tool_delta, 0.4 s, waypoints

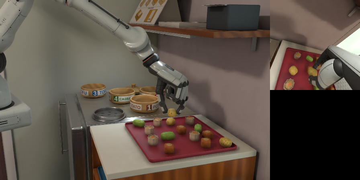R 143 341 995, 0 100 0, 98 0 -22, 16, tips 21 40 177, 22 91 178, 9 63 91, -15 60 82, -31 59 74. Base. Camera 440, 0 26 97, 100 0 0

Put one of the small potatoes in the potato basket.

R633422500501500489485t500508498i500492498m500500500r500500500l501500500 B500500500
